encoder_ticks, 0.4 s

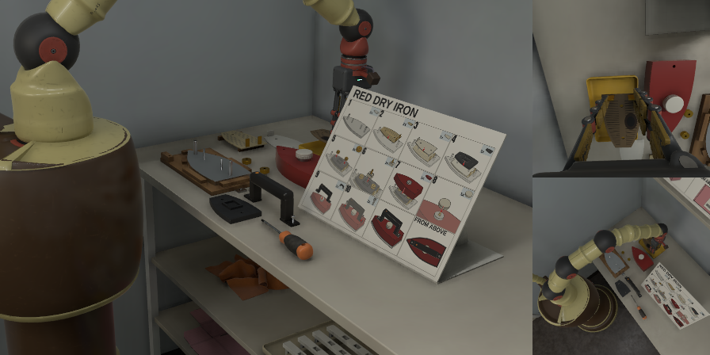R joints 16 44 23 60 0 53 -97, 735 -207 90, -2 0 -100, -99 16 2, 50. Torso joints 252. Base. Camera -667 -1412 701, 63 68 -37, 74 -68 1
2235,2551,2312,2730,2048,2653,941,50,252,0,0,2048

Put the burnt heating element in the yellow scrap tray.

2237,2581,2301,2699,2048,2653,939,41,252,0,0,2048
